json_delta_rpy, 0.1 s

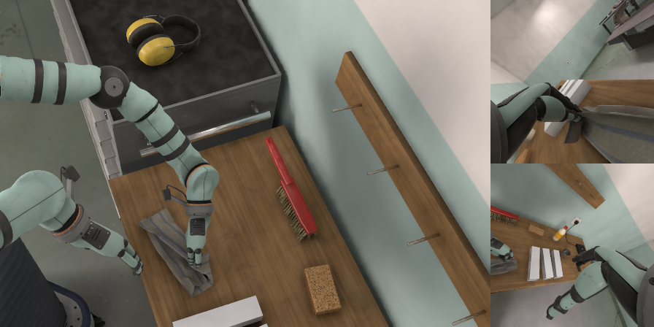R 461 80 1214, 0 0 -100, 100 0 0, 81, tips 13 -10 103, 18 89 104, 3 90 105. L 540 246 877, 15 -31 -94, -40 85 -35, 0, tips 11 -36 105, 19 -41 105, 4 -42 106. Camera 760 -220 2244, -13 48 -87, 92 38 7

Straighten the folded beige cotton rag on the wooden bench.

{"right": {"position": {"x": 0.0, "y": -0.1, "z": 0.0}}, "left": {"position": {"x": -0.8, "y": -4.7, "z": 1.6}, "rotation": {"roll": 2.6, "pitch": 1.1, "yaw": -2.6}}}
